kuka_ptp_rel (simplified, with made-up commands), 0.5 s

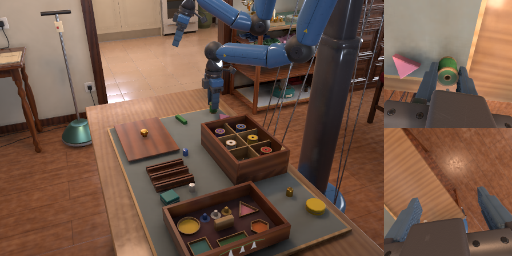R joints 18 2 121 0 -103 0, 471 -343 1022, 32 -10 -94, -31 -95 0, 94. L joints -41 7 81 0 -88 46, 382 -42 828, 0 0 -100, 9 -100 0, 33. Torso joints 791. Base. Camera 726 1176 1436, -18 -85 -50, -98 21 -2

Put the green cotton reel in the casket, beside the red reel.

R: PTP_REL {A1 -0.06, A2 -0.04, A3 0.08, A4 -0.04, A5 -0.03, A6 0.04}
L: PTP_REL {A1 1.99, A2 -2.11, A3 8.20, A4 0.03, A5 -6.06, A6 -1.99}
L: GRIP(27.1)
